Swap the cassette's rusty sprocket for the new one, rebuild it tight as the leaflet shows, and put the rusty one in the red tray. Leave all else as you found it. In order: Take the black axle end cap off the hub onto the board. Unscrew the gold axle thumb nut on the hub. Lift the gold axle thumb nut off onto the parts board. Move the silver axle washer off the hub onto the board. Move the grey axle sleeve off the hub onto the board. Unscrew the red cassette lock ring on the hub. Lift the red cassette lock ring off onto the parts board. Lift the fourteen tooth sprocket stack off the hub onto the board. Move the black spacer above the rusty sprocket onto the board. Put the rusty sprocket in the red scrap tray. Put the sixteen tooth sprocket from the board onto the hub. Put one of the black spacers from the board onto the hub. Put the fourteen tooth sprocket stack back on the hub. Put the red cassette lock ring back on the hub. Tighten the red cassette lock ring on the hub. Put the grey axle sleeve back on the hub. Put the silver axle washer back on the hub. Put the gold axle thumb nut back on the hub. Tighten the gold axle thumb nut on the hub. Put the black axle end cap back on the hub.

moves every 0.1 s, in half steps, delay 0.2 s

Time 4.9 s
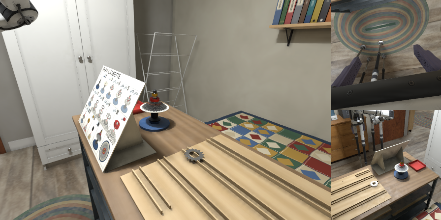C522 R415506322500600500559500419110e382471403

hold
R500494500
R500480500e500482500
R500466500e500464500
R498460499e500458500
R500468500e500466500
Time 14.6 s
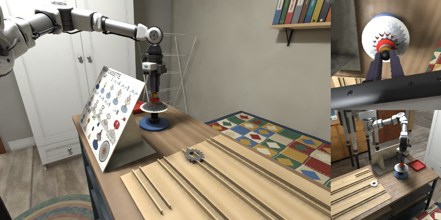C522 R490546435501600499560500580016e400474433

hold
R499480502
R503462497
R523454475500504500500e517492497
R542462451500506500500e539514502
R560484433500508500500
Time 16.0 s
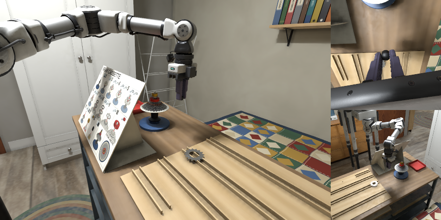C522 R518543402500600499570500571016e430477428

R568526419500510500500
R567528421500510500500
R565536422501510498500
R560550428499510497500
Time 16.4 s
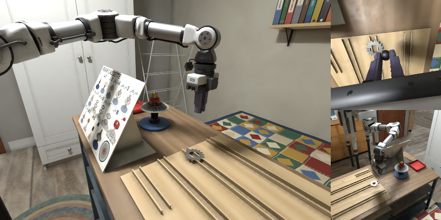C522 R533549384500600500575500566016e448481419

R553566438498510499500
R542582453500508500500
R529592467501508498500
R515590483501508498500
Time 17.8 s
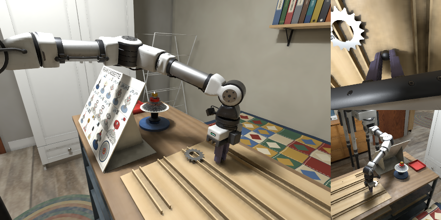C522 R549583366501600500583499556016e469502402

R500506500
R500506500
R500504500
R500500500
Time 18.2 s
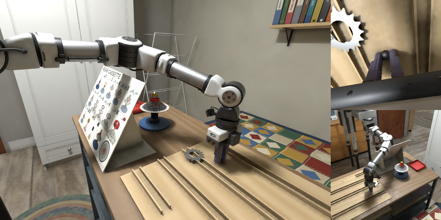C522 R549584366501600500583499556016e469503402

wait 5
R500500500500500500514
R500500500500500500509
hold
hold
hold
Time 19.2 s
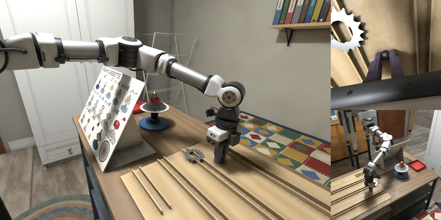C522 R549584366501600500582499557016e469503402

hold
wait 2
R500476500
R500448500500502500500
R498420504500512500500
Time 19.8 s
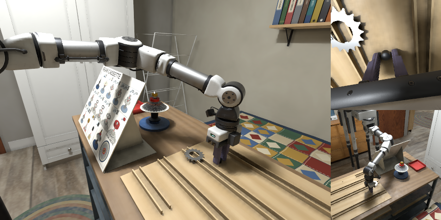C522 R549584366501600500583499556025e469503402

R494406508499524502512
R484404521499532502500
R471410535500534500500
R457424551500534500500
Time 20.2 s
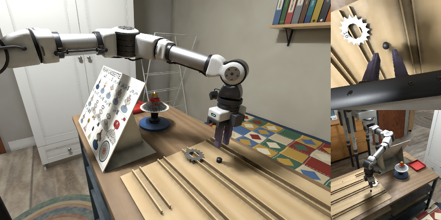C522 R548566367501600499589499546025e467495404

R446438563499534502500
R440456572499534502500
R434468575499534502500
R433474579500534500500
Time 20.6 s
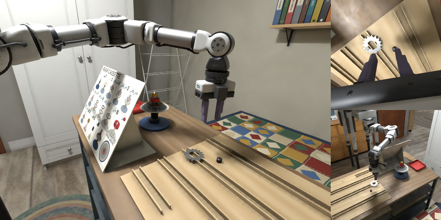C522 R538550379501600499598499522037e456485413

R433476579500534500500
R433478579501536503500
R433478579501536503500
R433476579500534500500
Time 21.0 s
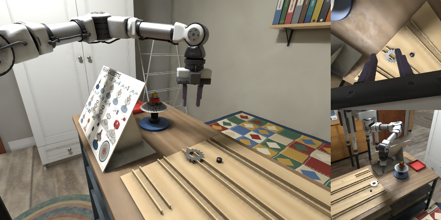C522 R523545396501600499600499496037e439482425

R433476579500534500500
R433478579501534503500
R433478577501534503500
R433480577499534502500
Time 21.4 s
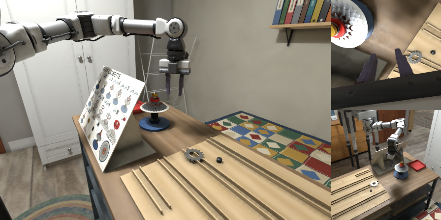C522 R508540413501600499595499469037e422481432

R433486577500532500500
R442500568500528500500
R455514554499524502500
R475526530501514503500
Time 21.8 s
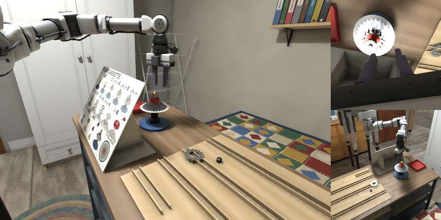C522 R494536430501600499585499447037e405481435

R490530511
R499520502
R500508500500500500500
hold
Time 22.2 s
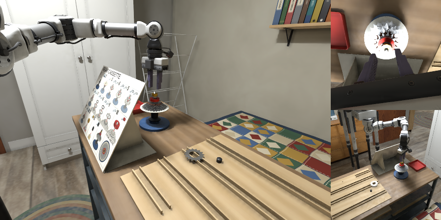C522 R489541436500600499580500440037e399484436

hold
R501518498
R503534497500498500500
R503536499
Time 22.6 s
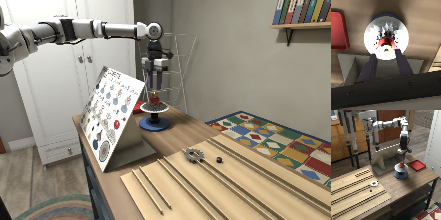C522 R489542436500600499580500440037e399484436

R501528498
R498516499
hold
hold
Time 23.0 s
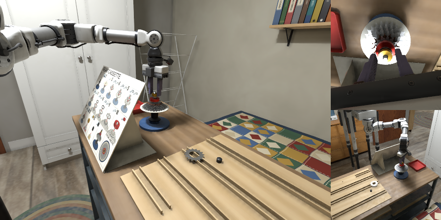C522 R490549435500600499580500441037e400488436

R500500500498500499462
hold
hold
hold
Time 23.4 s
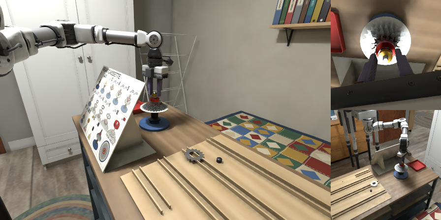C522 R489549435500600499580499441037e399488437

hold
hold
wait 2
R502500501502478501500
R502498501502454501500
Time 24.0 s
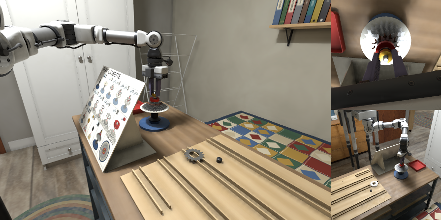C522 R489549435500600499580499441025e399488437

R502498501500426500500
R502498501500406500500
R502498501500396500500
R500498500500394500500
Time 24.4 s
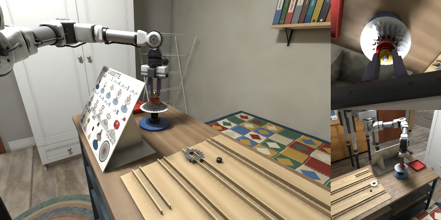C522 R489549435500600499597499477025e399487436

R500498500500394500500
R500498500500394500500
R500498500499394502500
R500498500499394502500
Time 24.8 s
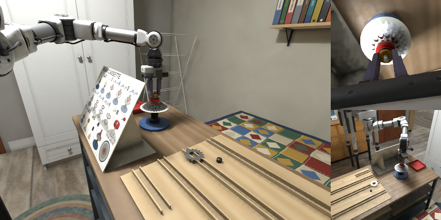C522 R490549435501600499585500553025e399484436

R500498500499396502500
R500498500499396502500
R500498500499396502500
R500498500499396502500
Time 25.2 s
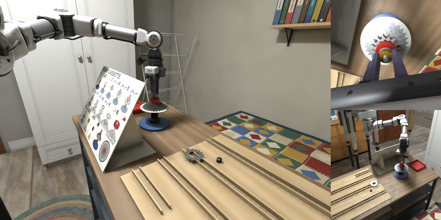C522 R490549435501600500523500597025e400480435

R498498499499394502500
R498498499500394500500
R499498497500396500500e502490496
R499498497500396500500e499506502
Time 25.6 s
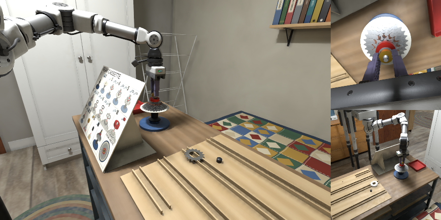C522 R490549435501600500447501585025e401475433

R499498497499396502500
R499498497499396502500e503496499
R501498498500394500500e499504502
R501498498500394500500
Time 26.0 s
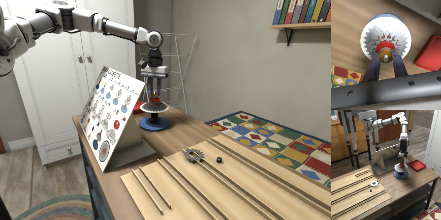C522 R490549436500600500403500524025e401473433

R501498498500396500500e500500500
R501498498498396499500e499508502
R501498498498396499500
R501498498500398500500
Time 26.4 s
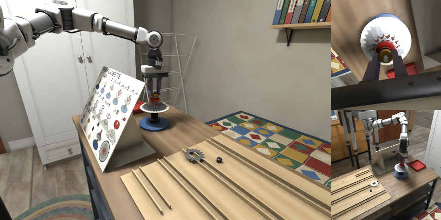C522 R489549436500600500415500448025e401473433

R501498498500416500500
R501498498500440500500
R501498498500468500500
hold
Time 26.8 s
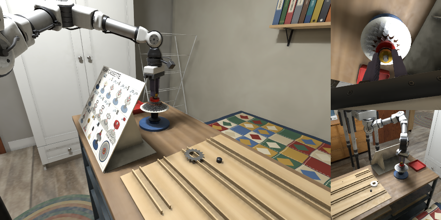C522 R489549435500600500466500406025e402470432

hold
R501498498500502500515
R501498498500502500508
hold
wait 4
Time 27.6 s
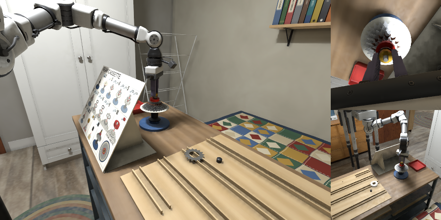C522 R489549435500600500475500403025e402469431

hold
R499500502500504500500
R499500502500522500500
R500500500500544500500e497518507
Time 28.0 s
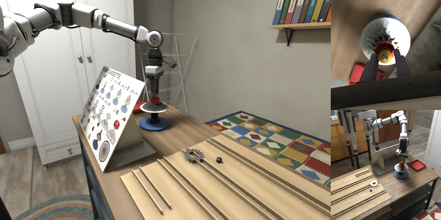C522 R490549435500600500474500403033e402469431

R500500500500572500500
R500500500500594500500
R500500500500604500500
R500500500500604500500
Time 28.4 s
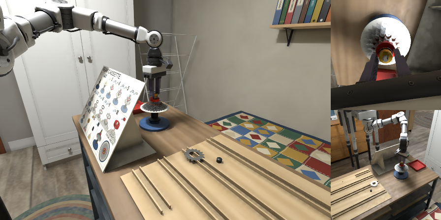C522 R490549435500600500438500422033e401472433

R500502500500604500500
R500500500500604500500
R500500500500606500500
R500500500500606500500e497528507
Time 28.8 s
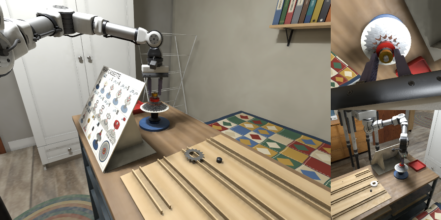C522 R490549435500600500401500489033e400477434

R500500500500604500500
R500502500500604500500
R500500500500604500500
R500500500500606500500
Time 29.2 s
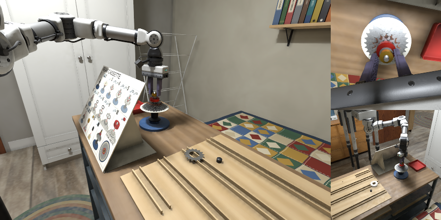C522 R490549435500600500422500562033e400482435

R501500503501606498500
R502500501500604500500
R500500500500604500500
R500500500500606500500
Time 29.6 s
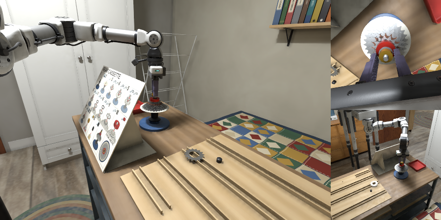C522 R490549435501600500489500599033e399485436

R500500500500606500500
R501500498500604500500
R500502500500604500500e501520503
R500502500500604500500
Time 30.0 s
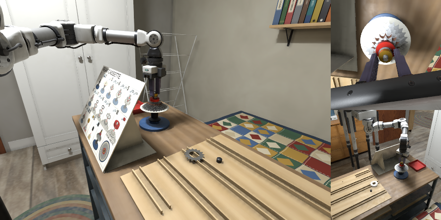C522 R490549435501600500562500578033e399488437

R500500500500604500500
R500500500500606500500
R500500500500606500500
R500500500500604500500
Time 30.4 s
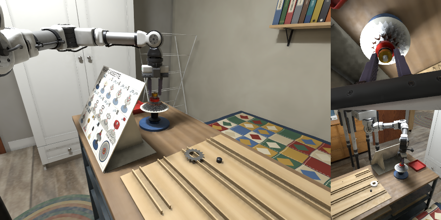C522 R490549435501600499599499512033e399492437

R500500500500604500500
R500500500500602500500
R500500500500584500500
R500500500500560500500
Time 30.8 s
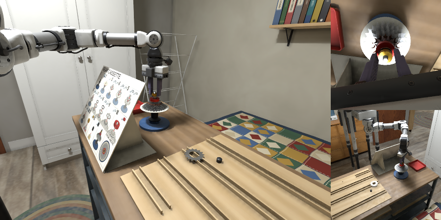C522 R490549435500600499579499438033e399493437

R500500500500532500500
hold
hold
R500500500500500500467
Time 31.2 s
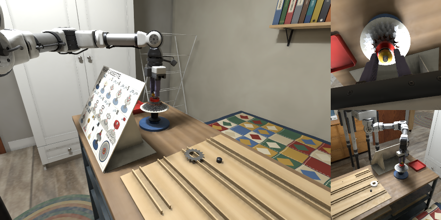C522 R490549435500600499550499413033e399494437

hold
hold
hold
hold
hold
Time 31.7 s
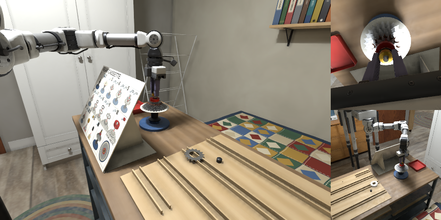C522 R489549435500600499550499413025e399494437

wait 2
R501500498500478500500
R501498498500452500500
R501498498500426500500e500500500
R501498498500406500500
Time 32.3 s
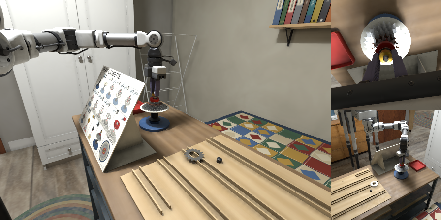C522 R489549435500600499559499420025e399494437

R501498498500396500500
R501498498500394500500
R501498498500394500500
R501498498500394500500
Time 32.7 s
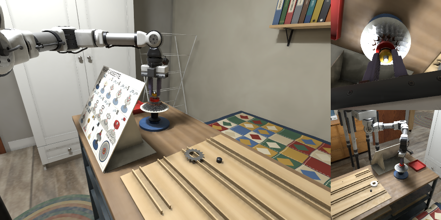C522 R489549436501600499597499476025e399493437

R501498498500394500500
R501498498499394502500
R501498498499396502500
R501498498500396500500
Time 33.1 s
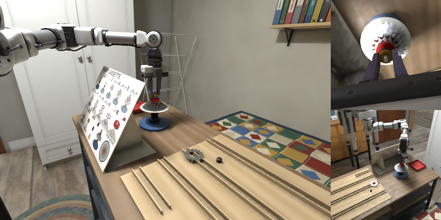C522 R489549435501600499585500552025e399491437

R503498499500394500500
R503498499500394500500
R503498499500396500500
R503498499498396499500
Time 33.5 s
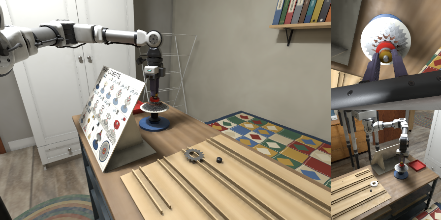C522 R489549435500600500524500597025e399488437

R503498499498394499500
R503498499498394499500
R503498499498396499500
R503498499498396499500
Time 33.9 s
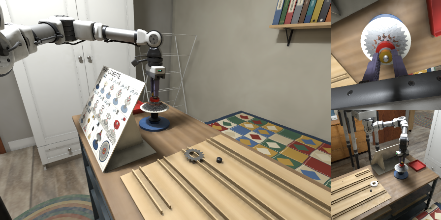C522 R489549435500600500448500585025e399484436

R502498501498394499500
R500498500500394500500
R500498500500394500500
R500498500500396500500
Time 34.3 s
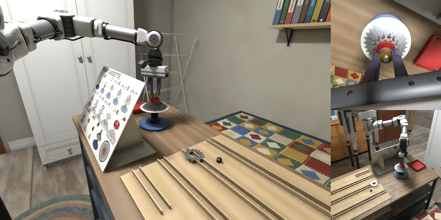C522 R489549435500600500403500524025e400480435

R500498500500396500500
R500498500500394500500
R500498500500394500500
R500498500500398500500e503484495
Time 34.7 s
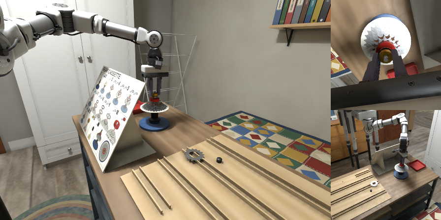C522 R490549435500600500414500448025e401475434

R500498500500418500500
R498498499500440500500
R498498499500468500500
hold
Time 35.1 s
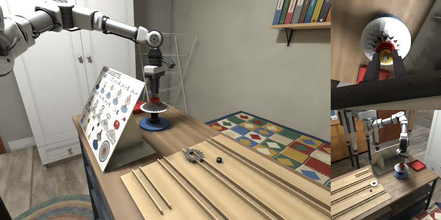C522 R490549435500600500465500406025e401472432

hold
R498498499500500500515
R498498499500500500508
hold
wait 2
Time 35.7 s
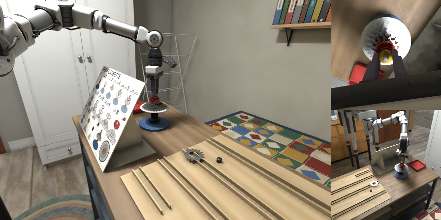C522 R490549435500600500475500403025e402470432

hold
R502500501500504500500
R500500500500522500500
R500500500500546500500
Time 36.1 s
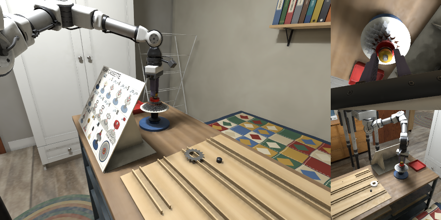C522 R489548435500600500474500403033e401470432

R500502500500572500500
R500500500500592500500
R500500500500602500500
R500500500500606500500
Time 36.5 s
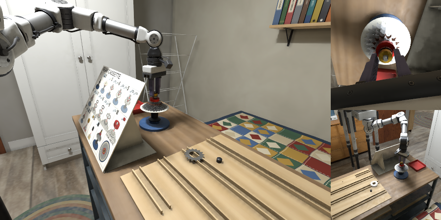C522 R490549435500600500438500422033e401472433

R502500501500606500500
R500500500500604500500
R500500500500604500500
R500500500500606500500e495526506
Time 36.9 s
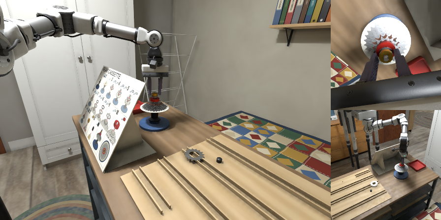C522 R490549435500600499401500489033e400477434

R500500500501606498500
R500502500500604500500
R500500500500604500500
R500500500500604500500
